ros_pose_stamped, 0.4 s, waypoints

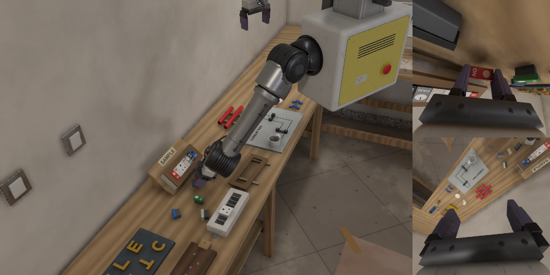R 444 67 630, 0 0 -100, 0 100 0, 94. L 342 456 42, 23 49 -84, -91 42 0, 44. Base. Camera -789 943 1208, 72 -35 -60, -49 -86 -9
right_pose: {position: {x: 0.4437, y: 0.0671, z: 0.6299}, orientation: {x: 0.000, y: -1.000, z: 0.000, w: 0.000}}
right_gripper: {position: 0.0940}
left_pose: {position: {x: 0.3415, y: 0.4562, z: 0.0418}, orientation: {x: -0.518, y: 0.807, z: 0.153, w: 0.239}}
left_gripper: {position: 0.0435}
base: {forward: 0.0000, left: 0.0000, turn_left: 0.000}

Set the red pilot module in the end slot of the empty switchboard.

right_pose: {position: {x: 0.4436, y: 0.0676, z: 0.6308}, orientation: {x: 0.000, y: -1.000, z: 0.000, w: 0.000}}
left_pose: {position: {x: 0.3260, y: 0.4593, z: 0.0768}, orientation: {x: -0.440, y: 0.862, z: 0.172, w: 0.183}}
left_gripper: {position: 0.0326}
base: {forward: 0.0001, left: -0.0003, turn_left: 0.000}
